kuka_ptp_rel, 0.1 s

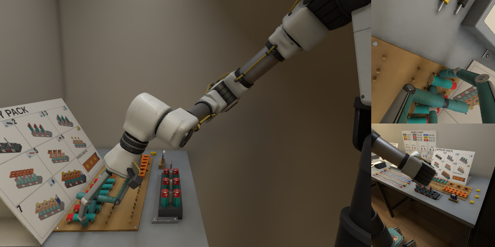R joints 36 38 -71 107 21 -73 68, 583 -142 16, 45 0 -89, 89 0 45, 49, tips 0 53 154, 17 10 200, -18 10 200. Torso joints 518. Base. Camera 405 304 351, -8 -98 -21, -100 7 5

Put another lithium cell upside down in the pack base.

GRIP(41.8)
SET_index({index_x 1.0, index_y 0.0, index_z 1.0})
SET_middle({middle_x 0.0, middle_y 1.0, middle_z 1.0})
